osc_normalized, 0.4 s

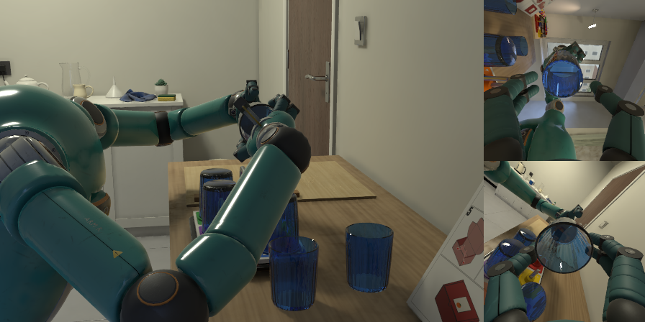R 458 -42 260, 1 100 0, 71 -1 70, 68, tips 0 -44 146, 12 42 146, -12 42 147. L 461 58 259, -4 -100 4, 0 4 100, 80, tips 0 49 145, 12 -48 147, -12 -48 147. Base. Camera 296 -1071 436, 12 97 -22, 99 -12 -1

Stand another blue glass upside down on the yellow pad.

[0.000, 0.000, 0.000, 0.000, 0.000, 0.000, 0.15, 0.000, 0.000, 0.000, 0.000, 0.000, 0.000, 0.000, 0.000, 0.000, -0.001, -0.105, -0.004, -0.005, -0.009, -0.005, -0.06, 0.000, -0.037, 0.000, 0.000, 0.050, 0.000, 0.000, 0.050, 0.000, 0.000, 0.000, 0.000]
